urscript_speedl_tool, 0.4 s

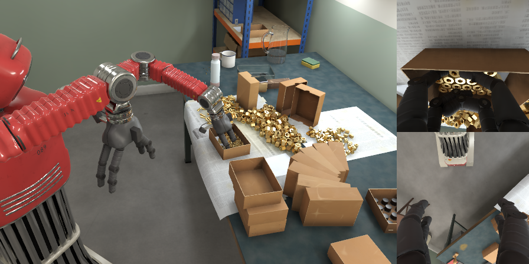R -177 565 646, 0 100 0, 54 0 84, 126, tips 18 -74 147, 18 74 147, -18 74 147, -18 -74 147. L 129 848 1118, 36 93 3, -28 8 96, 15, tips 18 0 135, 18 -31 147, -18 10 125, -18 -19 97. Camera 871, 0 58 82, 100 0 0

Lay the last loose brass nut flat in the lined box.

speedl(in_tool([0.000, 0.000, 0.000, 0.00, 0.00, 0.00]), a=5) # right
rq_move(0) # right
set_thumb([0.000, 0.000, 0.000]) # right
set_index([0.000, 0.000, 0.000]) # right
set_middle([0.000, 0.000, 0.000]) # right
set_ring([0.000, 0.000, 0.000]) # right
speedl(in_tool([0.000, 0.001, 0.002, 0.00, 0.00, 0.00]), a=5) # left
rq_move(205) # left
set_thumb([0.000, 0.043, 0.023]) # left
set_index([0.000, -0.042, 0.004]) # left
set_middle([0.000, 0.000, 0.000]) # left
set_ring([0.000, 0.000, 0.000]) # left
